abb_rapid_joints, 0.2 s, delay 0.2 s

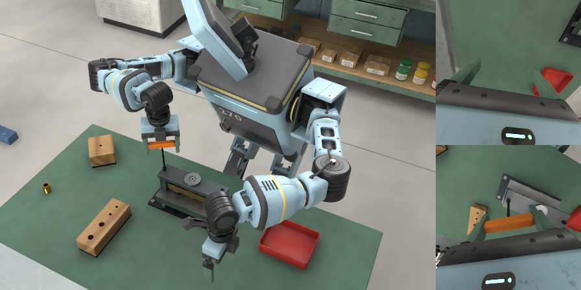R joints 128 29 -77 110 105 -104 -139, 426 -100 238, 0 -1 -100, -68 73 -1, 83. L joints 129 34 -95 70 -81 94 -46, 619 257 181, 0 -1 -100, -99 -14 0, 110. Torso joints 396. Base. Camera 1154 623 1212, -60 -42 -69, -57 82 0
T_ROB_R: MoveAbsJ [128.0,29.4,-77.3,110.1,105.0,-103.9,-139.3], vmax, fine, tool0;
T_ROB_R: g_MoveTo 83.1;
T_ROB_L: MoveAbsJ [129.1,33.9,-95.4,69.9,-81.2,94.1,-46.0], vmax, fine, tool0;
T_ROB_L: g_MoveTo 110.0;
Set_torso [395.9];
Set_base [0.0,0.0,0.0];

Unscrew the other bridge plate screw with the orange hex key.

T_ROB_R: MoveAbsJ [135.5,29.5,-81.7,107.5,110.6,-101.8,-126.6], vmax, fine, tool0;
T_ROB_R: g_MoveTo 73.4;
T_ROB_L: MoveAbsJ [129.8,34.4,-94.2,80.4,-80.3,94.2,-35.9], vmax, fine, tool0;
T_ROB_L: g_MoveTo 86.1;
